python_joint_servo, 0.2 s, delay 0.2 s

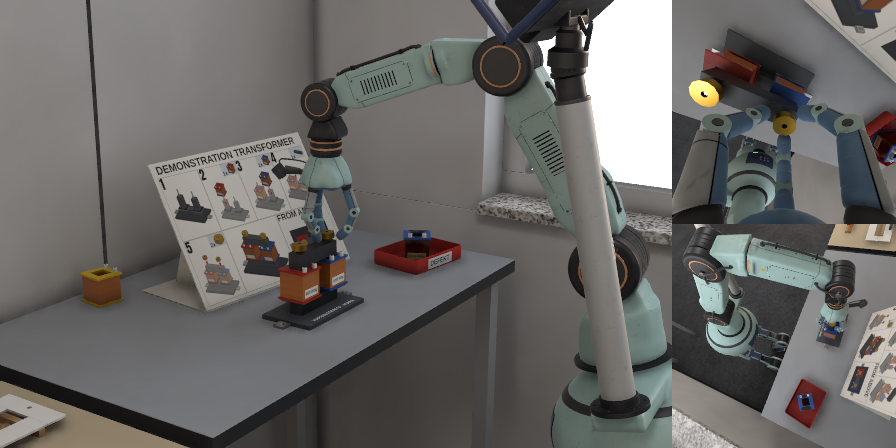R joints -5 12 85 -1 70 105, 494 40 146, 0 0 -100, -16 -99 0, 37, tips 0 -27 147, 23 13 147, -23 13 147. Torso joints 110. Base. Camera -474 1721 717, 47 -84 -28, -87 -49 -1
arm.servo_j([-0.087, 0.214, 1.492, -0.022, 1.218, 1.828])
arm.gripper.move(0.037)
arm.move_thumb(0.000, -0.027, 0.147)
arm.move_index(0.023, 0.013, 0.147)
arm.move_middle(-0.023, 0.013, 0.147)
torso.move(0.110)
base.move(0.000, 0.000, 0.000)

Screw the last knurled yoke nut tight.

arm.servo_j([-0.086, 0.219, 1.483, -0.021, 1.228, 0.878])
arm.move_thumb(0.000, -0.026, 0.147)
arm.move_index(0.023, 0.014, 0.146)
